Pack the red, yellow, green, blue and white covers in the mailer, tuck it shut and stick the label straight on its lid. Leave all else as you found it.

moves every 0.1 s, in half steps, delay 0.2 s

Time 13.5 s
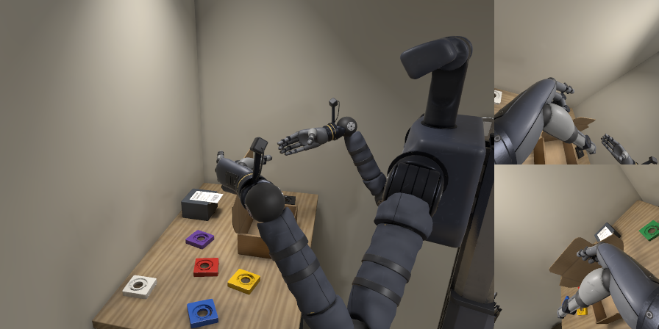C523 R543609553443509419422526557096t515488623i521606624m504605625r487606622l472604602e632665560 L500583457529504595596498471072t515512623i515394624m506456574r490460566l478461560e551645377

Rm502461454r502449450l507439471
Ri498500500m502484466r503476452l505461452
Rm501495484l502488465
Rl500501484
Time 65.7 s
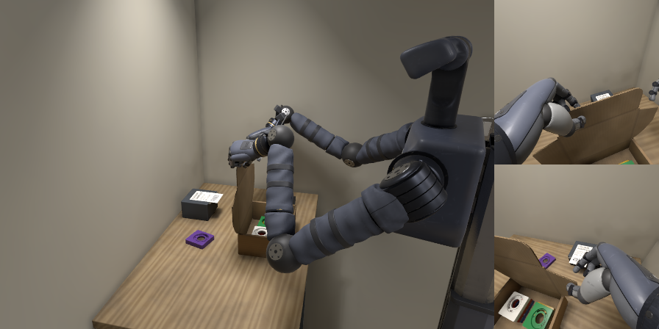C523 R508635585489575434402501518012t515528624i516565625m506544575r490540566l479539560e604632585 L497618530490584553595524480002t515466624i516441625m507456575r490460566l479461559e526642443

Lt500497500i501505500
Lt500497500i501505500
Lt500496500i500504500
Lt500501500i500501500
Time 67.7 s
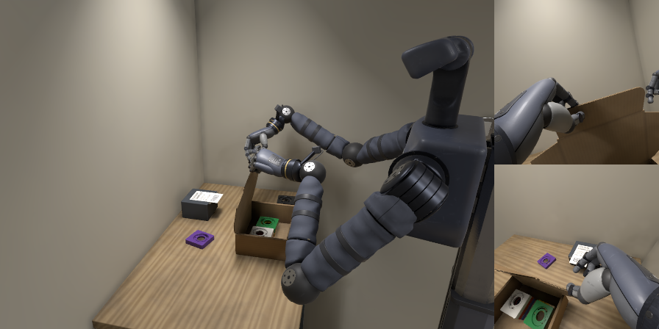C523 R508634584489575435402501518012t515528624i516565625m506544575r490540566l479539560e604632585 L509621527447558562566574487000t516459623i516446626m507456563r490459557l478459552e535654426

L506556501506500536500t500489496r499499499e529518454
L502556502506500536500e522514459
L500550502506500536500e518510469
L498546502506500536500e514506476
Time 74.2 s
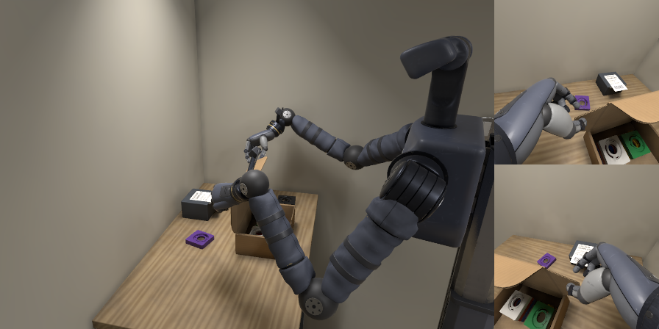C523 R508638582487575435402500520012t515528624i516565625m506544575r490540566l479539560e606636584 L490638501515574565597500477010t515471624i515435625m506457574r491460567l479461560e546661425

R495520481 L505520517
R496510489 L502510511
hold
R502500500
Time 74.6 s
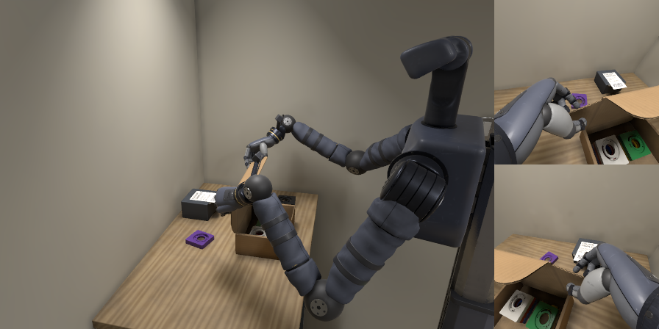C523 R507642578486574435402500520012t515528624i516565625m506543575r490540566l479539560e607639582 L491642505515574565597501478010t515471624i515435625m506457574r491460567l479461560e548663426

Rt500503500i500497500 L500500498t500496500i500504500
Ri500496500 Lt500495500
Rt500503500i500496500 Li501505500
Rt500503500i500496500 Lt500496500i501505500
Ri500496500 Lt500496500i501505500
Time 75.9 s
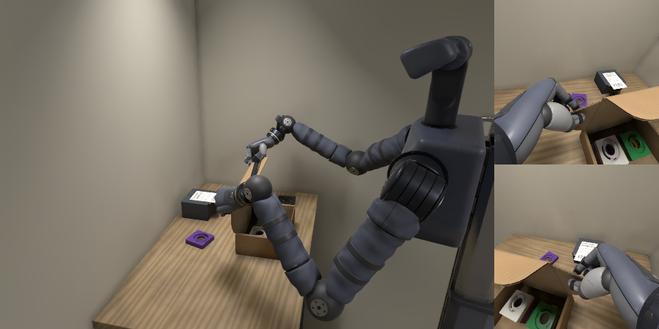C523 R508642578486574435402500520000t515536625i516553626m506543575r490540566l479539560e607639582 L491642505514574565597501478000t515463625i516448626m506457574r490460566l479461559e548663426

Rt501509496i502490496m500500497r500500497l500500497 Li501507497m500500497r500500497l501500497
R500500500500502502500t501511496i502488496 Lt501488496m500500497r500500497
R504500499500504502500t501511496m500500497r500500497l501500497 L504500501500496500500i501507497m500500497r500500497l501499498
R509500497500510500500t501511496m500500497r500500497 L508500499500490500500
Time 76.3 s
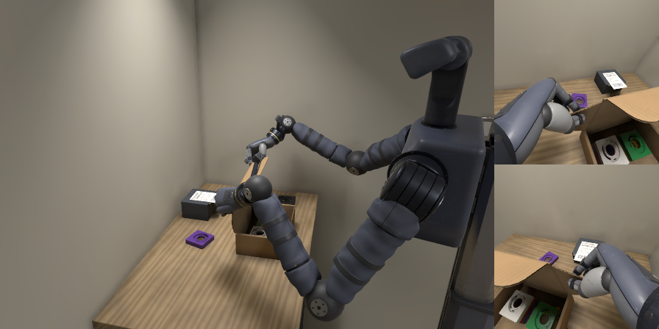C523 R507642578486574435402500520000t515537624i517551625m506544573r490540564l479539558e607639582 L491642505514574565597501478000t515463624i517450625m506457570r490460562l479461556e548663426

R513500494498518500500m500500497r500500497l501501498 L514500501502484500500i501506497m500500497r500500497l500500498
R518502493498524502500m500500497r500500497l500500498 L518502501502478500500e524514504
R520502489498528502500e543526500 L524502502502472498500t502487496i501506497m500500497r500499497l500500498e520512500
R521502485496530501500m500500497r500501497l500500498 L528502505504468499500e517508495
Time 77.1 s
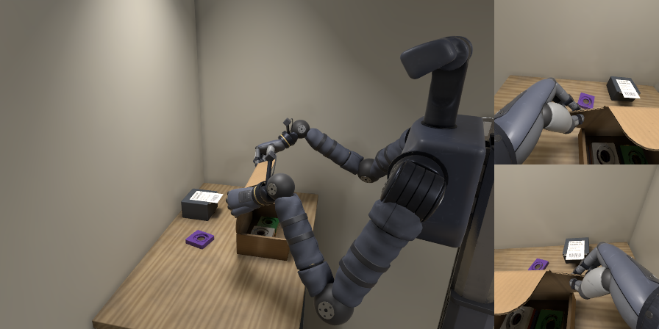C523 R513642576463572441415499552000t511539623i517551625m506544566r490541558l479540553e622649580 L497642505492572569599501510000t512461624i517449625m506456564r490459557l479459552e555666426

R510504467496532501500t508509498m500501499r499501499l500501499 L524502525504468501500e496498524
R506504465497532504500 L522504524504468501500t508489496i501508496r499498499e492496531
R503504460497532504500t505508497i502487495r499501499 L521504528504468501500t505490497i502510496e502498545
R501504451495530503500 L522504534504470501500e514500559
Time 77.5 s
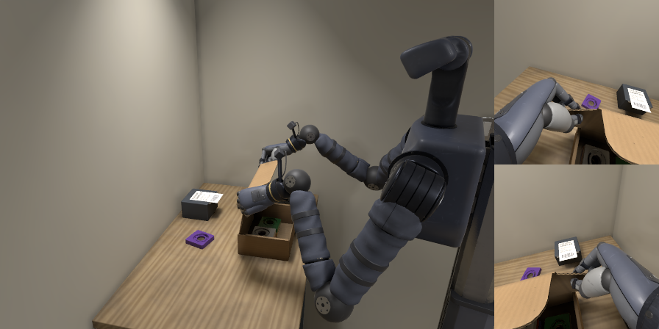C523 R516642573449571451431499572000t511541623i516552626m506544563r490542557l478541551e625655575 L501642507475570566594501535000t511460624i517448626m507455562r490458556l478459551e554666430

R497504447495526503500t503506498 L523504543504474501500e517500562
R494508444496522501500 L522506545502478500500i502515494
R495508450498516500500 L517506540502484500500i502515494
R495506459498510500500 L516506535502490500500i503516494
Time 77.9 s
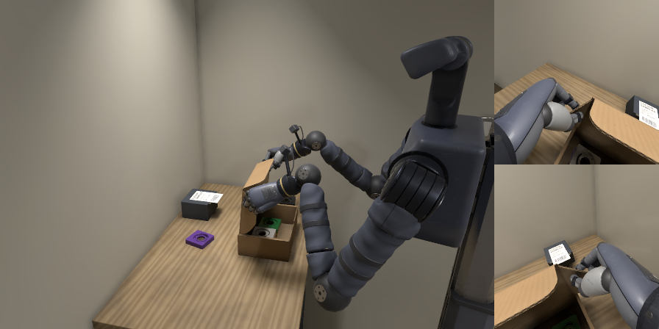C523 R517642568436568464450499587000t515545622i515559627m506545563r490543555l478541551e623661565 L503642511458568560582501557000t516459624i516443627m507455562r490457556l478459551e557666441

R494506466 L513504531i503516494
hold
hold
hold
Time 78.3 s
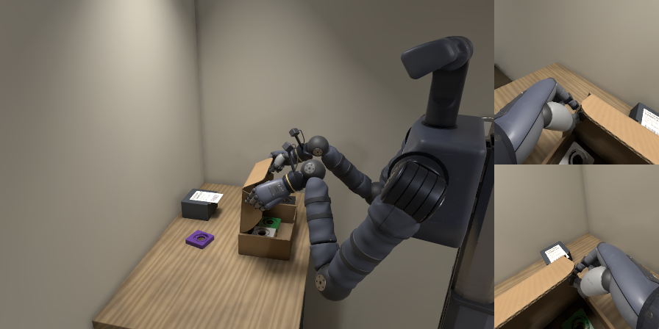C523 R517642564433568470459498591000t519543623i515564628m506545563r490543556l478541551e622662561 L505642514452568556576501564000t518459624i515440627m507455562r490457556l478459551e558665446

R495510481498492502500 L509508518502508500500
R502512480499492504500 L513510517504508503500
R510516477499492508500 L522514516505506507500
R514520476498492514500 L528518513504506513500
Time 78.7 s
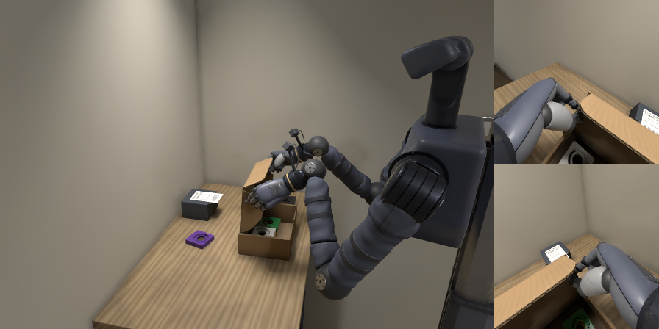C523 R518642564432567471458498591000t519543623i514564628m506545563r490543556l478541551e623663561 L506642514451567556576502564000t518458624i515440627m507455562r490457556l478459551e559666445

R525528476499492518500 L537524511505506515500
R533536473500492520500 L543532510507508518500
R537544474502492523500 L547540508507508519500e524516443
R537550474502492523500 L548548507508508522500e523512441
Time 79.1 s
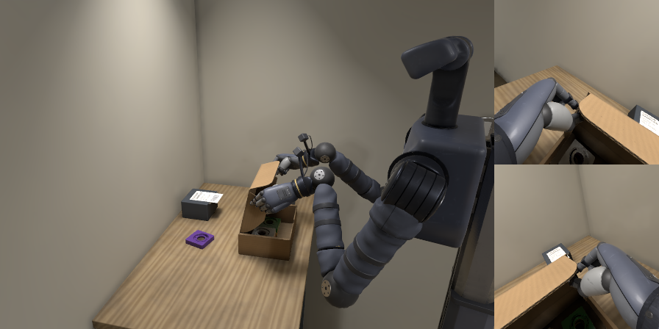C523 R523645562425559471459491591000t519542623i514565628m506545563r490543556l478541551e637667557 L512645513444560557575508565000t518459624i515440627m507455562r490457556l478459551e564669438

R534556478500492522500 L544556506508508522500e525510441
R529562483500492522500 L539560507506508521500e522508447
R525564486500494522500 L531562506504506521500e516504454
R520562489500494520500 L525560507505506519500e511500461
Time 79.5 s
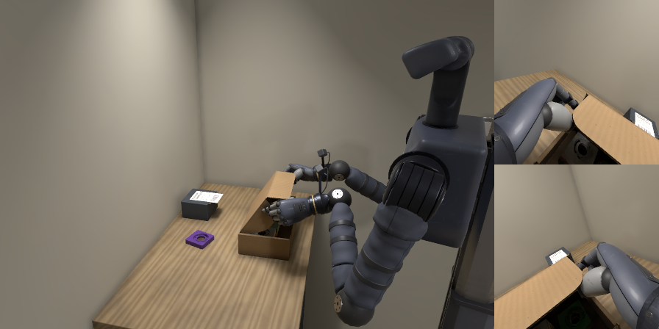C523 R532653560416546472460481589000t517540623i515564628m506545563r490543556l478541551e658669547 L521652511435545561573519565000t517460624i515440627m507455562r490457556l478459551e569671425

R514554488501494516500 L519552506505508515500
R508546489501496514500 L515544507504508513500
R504536491500496510500 L511536508503506509500
R502526490499496504500t500506498i503482496 L506526509501506504500t500492497i502514496
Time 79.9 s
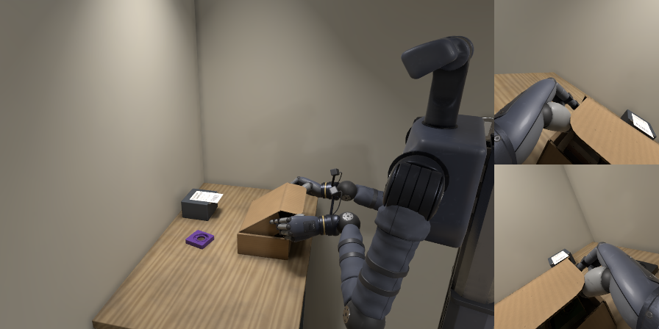C523 R537663560410533471462473588000t517540624i515563628m506545563r490543556l478541551e667669536 L526662510429533563571527565000t516461624i516440627m507455562r490457556l478459551e571671419

R499514494500496502500t500502499i501494499 L503516509t500497499i500504499
R496508497t500499500i500501500 L499508504t500501500i500499500
R496504501500498498500t500498500i500502500 L498506502498504498500t500501500i500498501
R497504504t500497500i500502500 L496504497t500503500i500497500
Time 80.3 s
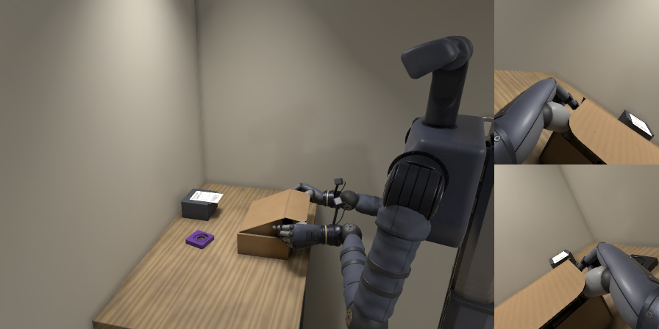C523 R538666559409528471463471588000t517539624i515564628m506545563r490543556l478541551e668669534 L527666510429529564570529565000t516463625i515440627m507455562r490457556l478459551e572671417

R499502506t500495500i500503499 L497504495t500504500i500496500
R499502508t499489500i500505497m500500502r500499504l500499504 L497502493t499510500i499491498m500501505r500502504l500500503
R499502508t498490501i500502496m500499507l500499503 L497502491t499507500i499493497m500501504r500501503l500501503
R501502506t498494501i500499498m500499505r500498507l501498505 L497500491i500498498m500501507r500502506l501502506
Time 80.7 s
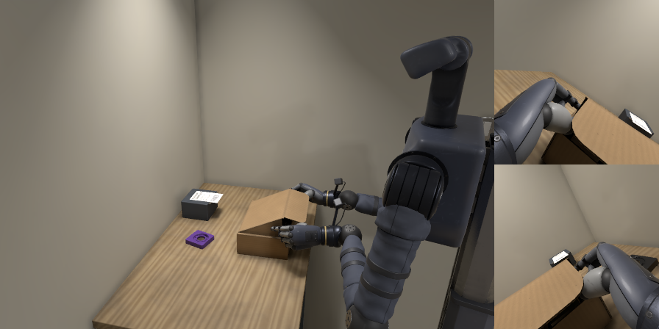C523 R538667561409529470462471588007t517535624i514569628m507545563r490543556l478541551e668669536 L527666509430530565571529564006t516466625i515435628m507455563r490457556l478459551e572671416

Rt499499501i500496500m500500504r500500504l501500503 Li500503500m500500504r500501504
Rm500500502r500501503l500500503 Li500504500r500500504l500500503
Rt500501500m500500502r500500502l500500502 Li500503500m500500502r500500502l500500502
R500500500m500500502r500500502 Lm500500502r500500502
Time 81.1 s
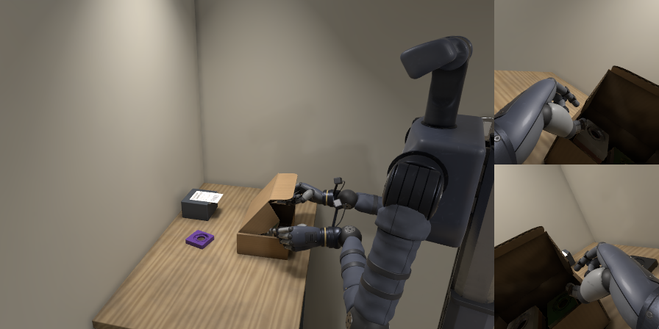C523 R538667562409529470462471588014t515527625i515568625m507544569r490541563l478540556e669669537 L527666508430530565571529564013t515472625i515432626m507457570r490459562l479461557e571671415

R502498500i500499500m500500502l501500501 Lm500500502r500500502
R511490498i500499500m500500502r500499501l501500501 L509490497m500500502r500500502l501500501
R519480497500500498500t499495500i500503500m500500502 L519478493500500502500t500504500i500497500m500500502r500501501
R520478502504500489500t499487500i500511500m499500502r500499501l500500501 L525456486495500505500t500512500i500488500m499500502r500501501
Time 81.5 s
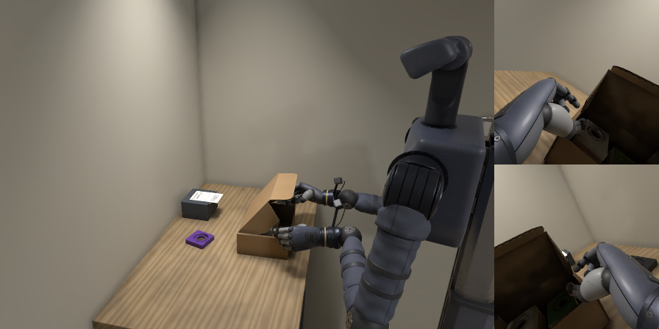C523 R539667562409529470462471588012t515528625i515567626m507543572r490541565l478540558e670668537 L527666508430530565571529564012t515472625i515434626m507457572r490459565l478461559e572671415

R515482509508498477500t500482500i500517500 L522436478488502510500t500512500e492498490
R503490517512498470500m500500501 L507424473481504517500e473492481
R492494523512496468500 L491422472476506520500e463486477
R486498524512494466500 L480426476478508522500e458482474
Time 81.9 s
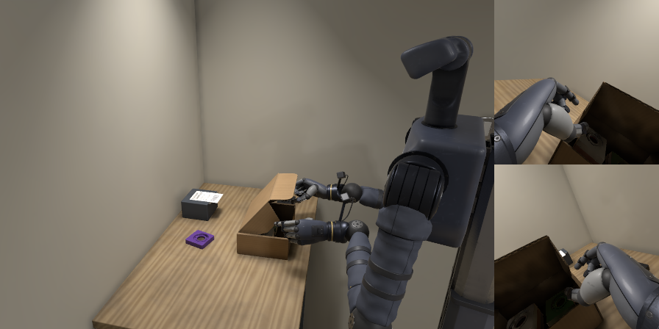C523 R543663563414541471458472586033t515514625i515580626m506543574r490540566l478540559e672665548 L532655504429530564570537561028t515483625i515423626m506457574r490460566l479461559e570670412

R483502525514494466500 L478432484480510523500e456480476
R479502525512492466500 L481438494480510521500e455480482
R477504526510490465500 L481444505482512519500e453480490
R471504527508486467500 L484452520483514517500
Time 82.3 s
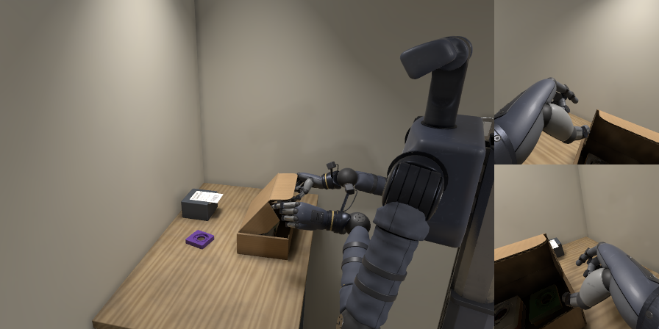C523 R540664568428564473448476582040t515509625i515584626m506543574r490540566l478540559e664659568 L528639500428529563566557549031t515485625i515422626m506457574r490460566l479461559e561666407

R467506525508482469500 L490458535481516517500
R464504522505476472500 L497464552479516513500
R462504520500472476500 L504470568478516508500
R460504517500468480500 L512478581477514504500e476498579
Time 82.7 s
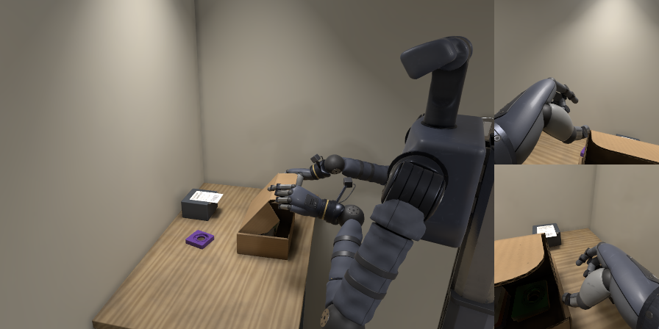C523 R534666573449581471434485573040t515509625i515584626m506543574r490540566l478540559e651650583 L525629505431530566562571532031t515485625i515422626m506457574r490460566l479461559e552664411

R461504511499466486500 L519484589473510501500e483498596
R464502508498466489500 L524488592470506497500e496498611
R467500502495464493500 L525492590469504494500e507494617
R467500500497464495500 L526494584467500492500e512488614
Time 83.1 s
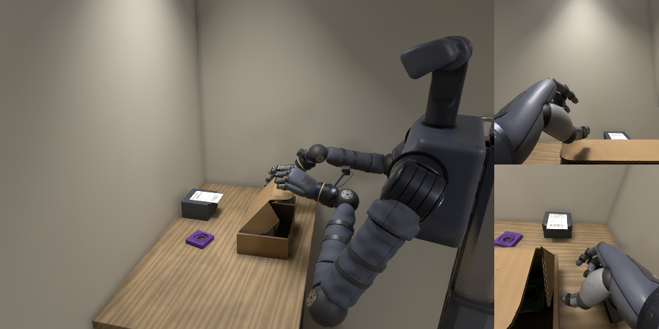C523 R526667576469586460417495555040t515509625i515584626m506543574r490540566l478540559e640642590 L528625523436541565563577513031t515485625i515422626m506457574r490460566l479461559e549663431

R468500498496464497500 L523496577467498490500e515480608
R470500497496462499500 L519500566469498490500e503470594
R472502495498462500500 L515504551471498493500e491464576
R471500493498464500500 L512508535479498494500e487468550
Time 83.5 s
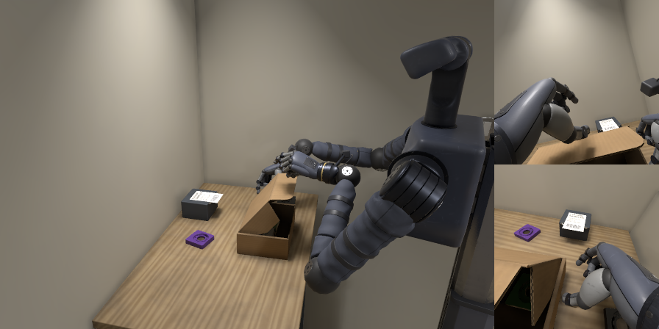C523 R520667576484586451405500531040t515509625i515584626m506543574r490540566l478540559e629638592 L533625541440560553568573495031t515485625i515422626m506457574r490460566l479461559e551659454

R473500491498464500500 L507510519486498498500e489480528
R475502491498462500500 L503508507e494490511
R477502492498462500500 L502502500498500500500
R477502492496464499500
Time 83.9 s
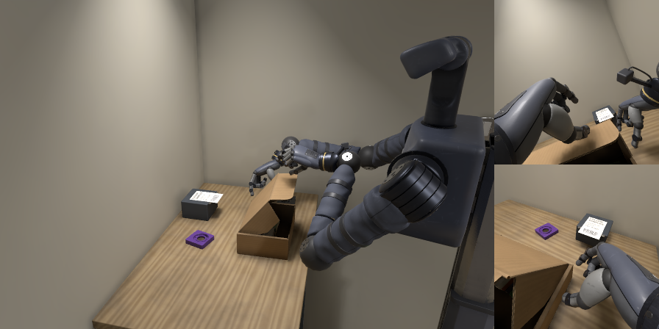C523 R515668574499585447400501503040t515509625i515584626m506543574r490540566l478540559e616636589 L535627547441568542570570485031t515485625i515422626m506457574r490460566l479461559e549654462

R479504492496464499500
R481506493496466499500
R485506491496470499500
R491508492496476499500
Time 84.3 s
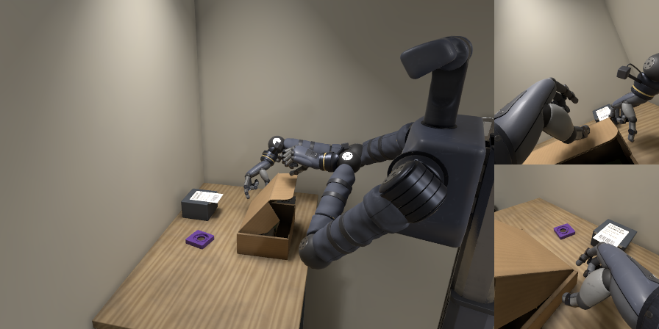C523 R510668572514583446403501476040t515509625i515584626m506543574r490540566l478540559e600631584 L535627547441569542570570485031t515485625i515422626m506457574r490460566l479461559e549654462

R497508495498484500500
R500506498
R500502500500498500500
hold
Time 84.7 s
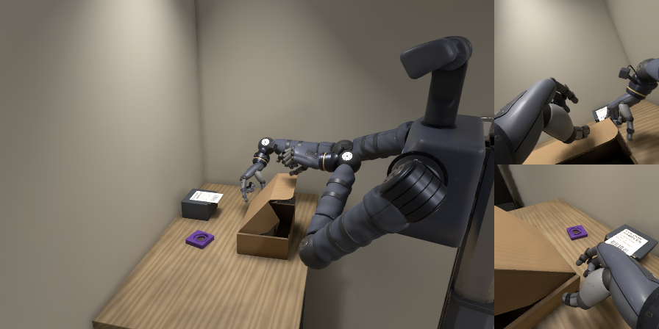C523 R509670571523582447408500461040t515509625i515584626m506543574r490540566l478540559e592627580 L535627547441569542570570485031t515485625i515422626m506457574r490460566l479461559e549654462

R500500500
R500504498 L498502500
R501516496 L500514500e487496494
R503528492 L502530500e475490489
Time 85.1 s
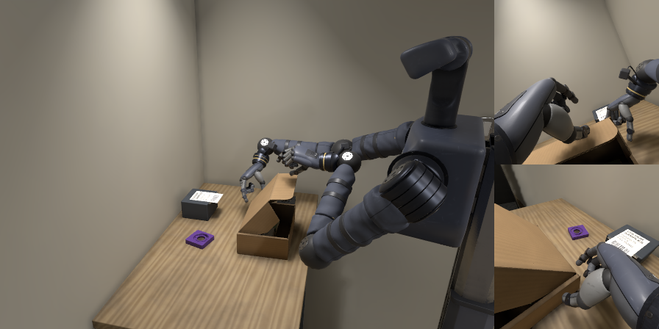C523 R509670571523582447408500461040t515509625i515584626m506543574r490540566l478540559e592627580 L535628547441569542570570485031t515485625i515422626m506457574r490460566l479461559e549654462

R506534491 L502546498e475492483
R508532491 L504556499e492506478
R507518495 L504564499e505516474
L504564499t499501500e509518473
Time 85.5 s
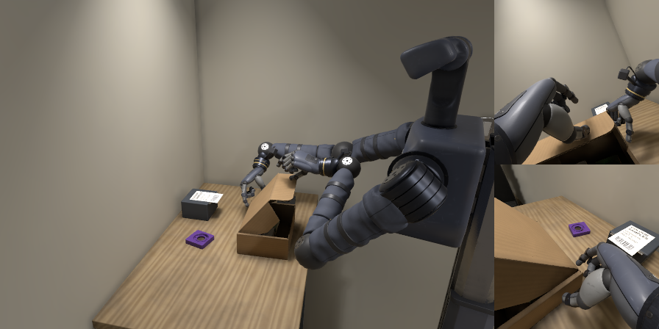C523 R510676570523582447408500461040t515509625i515584626m506543574r490540566l478540559e593630578 L536635547441569542570570485030t516484625i515422626m506457574r490460566l479461559e545654458

L496564499e507516475
L489564502e504514476
L483558503
L484552501
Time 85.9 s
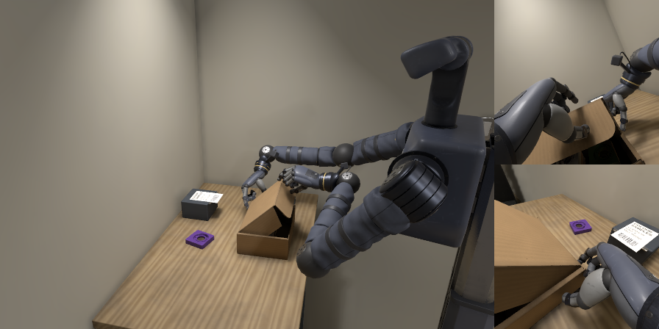C523 R511677569523582447408500461040t515509625i515585626m506543574r490540566l478540559e593631579 L536649547441569542570570485030t516484625i515422626m506457574r490460566l479461559e547657453

R500502500m499500500 L489546502
L496544501
Ri502496500 L498540502m500499502
Ri503493501 L500534502
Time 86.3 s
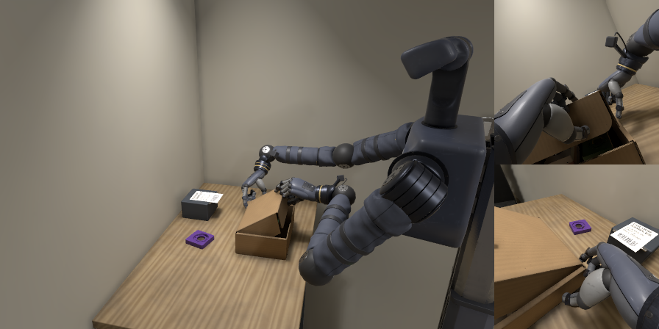C523 R510677569522582447408500461042t515509625i513589625m506544574r490540566l478540559e593630579 L534658547441568542570570485032t514486625i515422626m506457573r490460566l479461559e548659450

Ri503492501 L497522504t501497500m501499503
Ri503490501 L493510503
Ri503489500m501500501 Lt502496500m500499504
Ri504488500 Lt502496499
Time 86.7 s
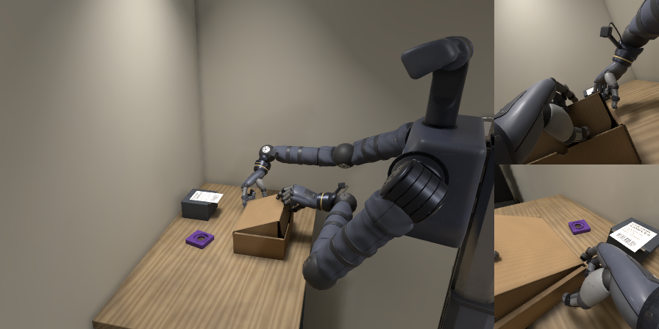C523 R510677570522582447408500462043t515509625i513590625m506544574r490540566l478540559e593630579 L536663547440568542570570485033t514487625i515422626m507457572r490460566l479461559e550660449

Ri504488500 Lm499498504
Ri504487500 Lt502496499m500498504
Ri504486500 Lt502495500m500498505
R500498498i504485500 L491502503501500496500t502500500i500496500e492494501
R491490504 L493502503499500494500
R484470511i503485500 L494500501498502487500t501501501m499499504
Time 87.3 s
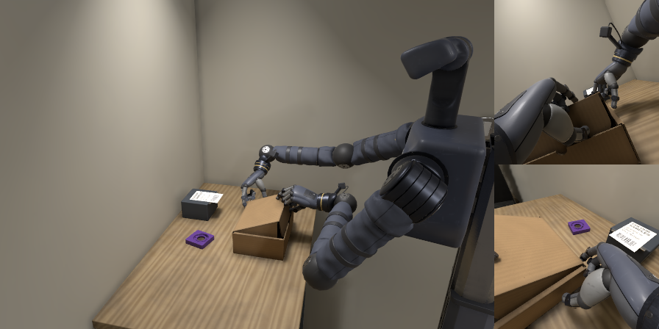C523 R510677570522582447408500462042t515509625i514589625m507543574r490540566l478540559e593630578 L536664547441569542570570485032t515486624i515421626m507457573r490460566l479461559e549660449

R485440518i503487500 L498496498495504481500
R498430522499502508500 L503494492494504475500t500501501
R517440519496508520500i500499500 L507494493495502473500t499501500
R532458516495510528500i498509501 L513506496496502479500m500500499
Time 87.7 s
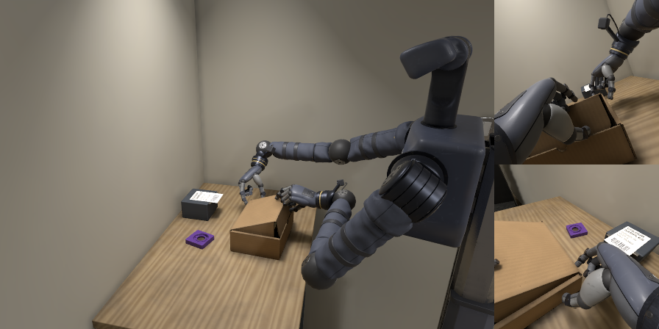C523 R507669573522582447408500461035t515509625i518574625m507543575r490540566l478540559e591625580 L536664546449576541577561483035t516487625i515418626m506456577r490460566l479461559e549660449

R538470513496512532500i498511501e597548538 L514528499496502487500m500501497
R537480509500516533500i498508500e600544530 L511544496t500501500i500503500
R533486508505518531500e594540519 L505546497
R528488513507518530500 L502538498i501504500
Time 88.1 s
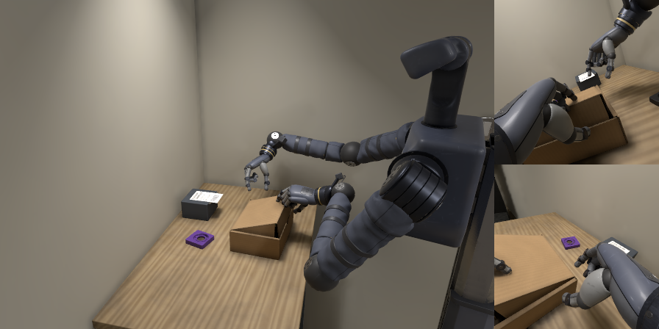C523 R513661576500583445407480469039t515509625i516582626m507543575r490540566l478540559e611635588 L539667545460583539584550480037t515488625i515415626m506456575r490460566l479461559e552662447

R527490517512518526500 L502532498
R525492519514522523500 L500524500
R521492520517524519500
R519492520515526517500 L502496500
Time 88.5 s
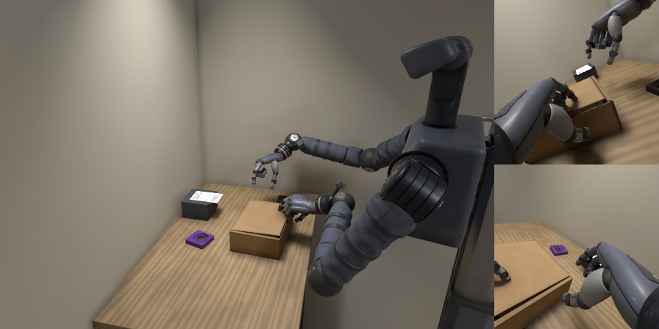C523 R518658579475585453410462480040t515509625i515584626m507543575r490540566l478540559e628640590 L539675545460583539584550480037t515489625i515418625m506457575r490460566l479461559e553663445

R515492521514526515500 L506480499e493496507
R513494519510522512500 L508466499e492494511
R508496512507516507500 L509460497i500499500e496494511
R505498507504510503500 L507470497
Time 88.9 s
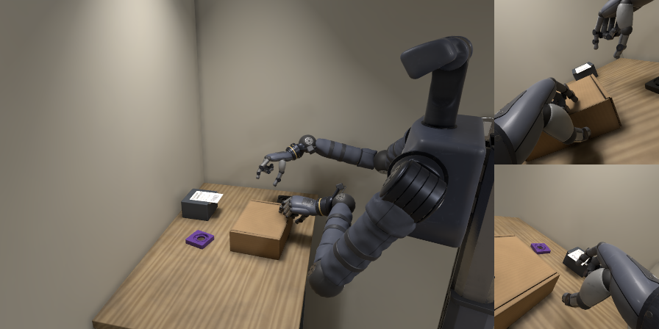C523 R521656584457585469412453492040t515509625i515584626m507543575r490540566l478540559e640642591 L540673545460583540584550480036t515489625i516419626m506457575r490460566l479461559e552663447

L502484498
L500496500
hold
hold
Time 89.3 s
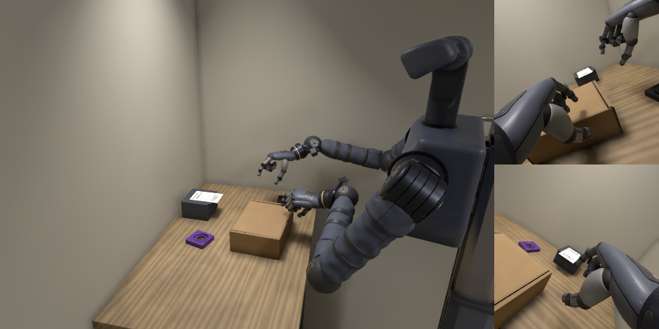C523 R522656586453584474413451497040t515509625i515584626m507543575r490540566l478540559e642642591 L541668544460583539584550480036t515489625i516418625m506457575r490460566l479461559e552662448

R492504497501502504500t500508500i500493500 L499498496495502503500t500493500i500507500
R479510494503506509500t500512500i500489500 L495494493491504506500t500489500i500512500
R459520491503512515500t500511500i500488500 L490490486484508509500t500489500i500512500
R441526489504518521500t500510500i500489500 L487488481479512513500t500490500i500505500
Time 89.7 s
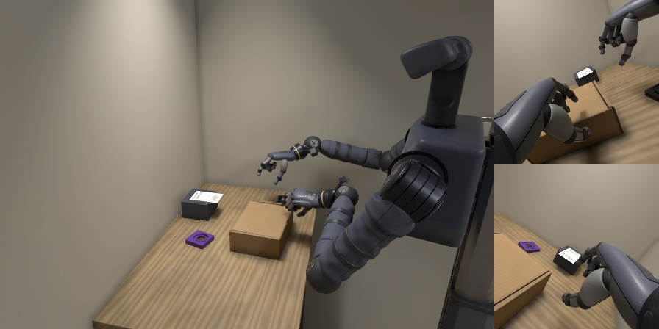C523 R521656586451584475414449498034t515513625i515580626m507543575r490540566l478540559e641643589 L541667544459583538583551478031t515485625i516422626m506457575r490460566l479461559e551662448

R423530490504520523500t500503500i500494500 L485488479475514516500t500496500i500505500
R410530492506520525500t500504500i500496500 L484486477471514515500i500501500e463478493
R408530492508520526500t500503499i500496499m500500499 L482484476469516513500t500496499i500507499m500500499r500500499
R413530486507518528500t500508498i501492498m500500497r500500498l501500499 L480484478470516511500t499499500i499501500m501500500r501500500
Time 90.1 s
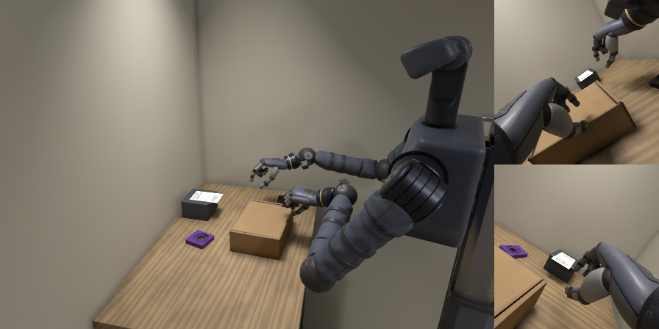C523 R506661584437576484423437506018t515524625i515568626m507543575r490540566l478540559e631652580 L538665540454584528575554462016t515475625i516432626m506457574r490460566l479461559e545658446

R436524484506514525500t500501500i500501500m499500500r501500500l501499500e454472518 L483486483476514508500t500495499i500505499m500500499r500500499
R467524492503512519500m500500501r500500501e473450546 L486490485481510505500t500499500i500499500m500500501r500500501
R484524499503510515500i499504501r500500501l500500501e478464531 L490492490484508501500i500499500
R483522491503510517500e475488502 L490490490484510501500t500501500
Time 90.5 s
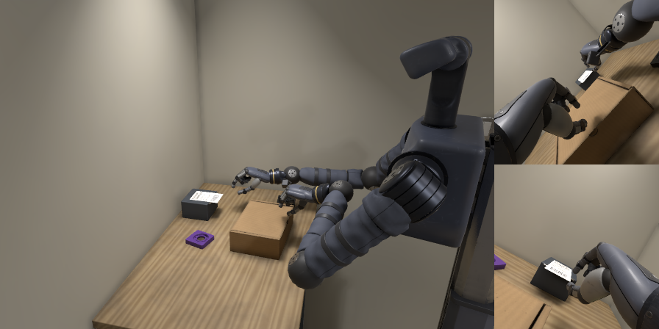C523 R489667581422563495437423511011t515528624i516565625m506543574r490540565l479539559e621648581 L534662535450585516566549444010t515472624i516436625m506457574r490460566l479461559e538654444

R481524480502510521500 L480488484478514500500t500501500
R480528474504512523500 L473488481472518499500
R482524478503510519500 L471486481470520495500
R484514487502506513500 L471486483473522493500
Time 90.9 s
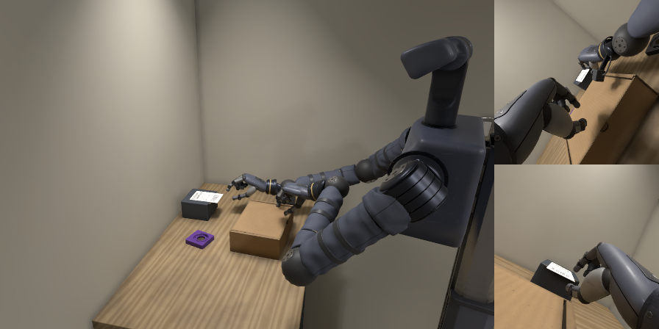C523 R486672579414552502449415515014t515526625i515568626m507543574r490540566l479539560e614648578 L531660532451587507560540431012t515472624i516434625m506457575r490460567l479461559e533650442

R492506497503502507500 L471486483473524491500
L470488485475524491500
R500504500500502502500 L466488484477526490500e466462476
L464490483477528490500e466460472
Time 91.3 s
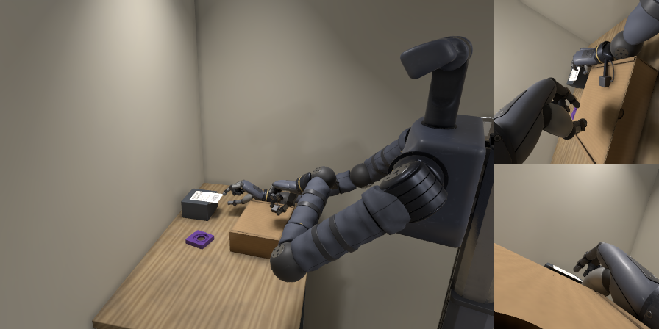C523 R483674577411544506457411515014t515526625i515568626m507543574r490540566l479539560e611649575 L525657527456590496549521415012t515472624i516434625m506457575r490460567l479461559e525643438

R500504498 L465492481481530491500e470464466
L464496483484532489500
L462496483487534492500
L463496481491534494500
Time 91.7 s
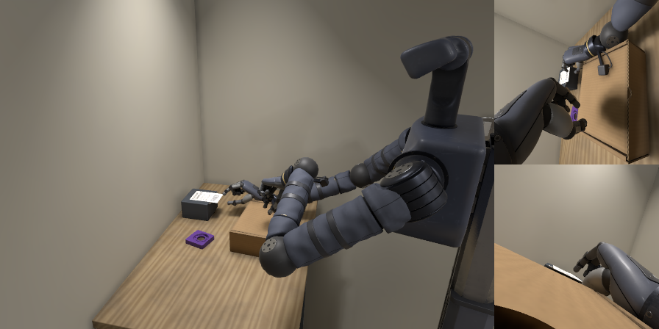C523 R483674577411544506457411515014t515526625i515568626m507543574r490540566l479539560e611649575 L517655523461591491530504405012t515472624i516434625m506457575r490460567l479461559e519635431

L461500479494534499500
Rt499500499 L463500479498536502500
L463502479501536506500
L465504480504536509500
